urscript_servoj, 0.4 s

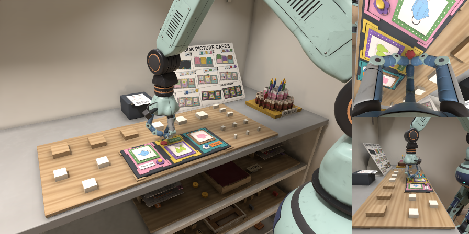R joints -1 36 104 -1 33 17, 476 7 51, 0 -1 -100, 97 -26 0, 7, tips 0 -12 133, 9 5 133, -11 6 134. Torso joints 280. Base. Camera -33 477 460, 63 -64 -44, -71 -71 2
servoj([-0.0169, 0.6200, 1.8201, -0.0135, 0.5739, 0.2910])
rq_move(243)
set_thumb([0.000, -0.012, 0.133])
set_index([0.009, 0.005, 0.133])
set_middle([-0.011, 0.006, 0.134])
set_torso([0.280])
set_base([0.000, 0.000, 0.0000])

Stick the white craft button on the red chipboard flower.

servoj([-0.0138, 0.6296, 1.8210, -0.0082, 0.5600, 0.2828])
rq_move(255)
set_thumb([0.000, -0.008, 0.130])
set_index([0.003, 0.002, 0.129])
set_middle([-0.004, 0.002, 0.129])
